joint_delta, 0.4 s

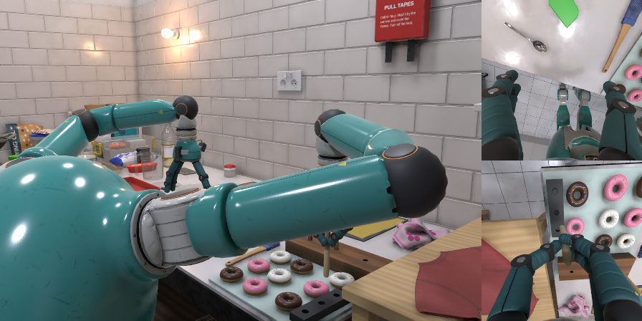R joints 122 104 -73 121 111 -93 -28, 423 -332 919, 2 3 -100, 27 96 3, 0, tips 0 -8 145, 12 4 145, -12 9 147. L joints 131 64 -76 100 -72 97 -24, 509 134 940, 0 0 -100, 0 -100 0, 126, tips 0 75 145, 12 -74 147, -12 -74 147. Torso joints 326. Base. Camera -360 -654 1246, 81 56 -19, 57 -82 -2

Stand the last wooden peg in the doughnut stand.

R474415505351459499432500t500505498i500498500m500494498
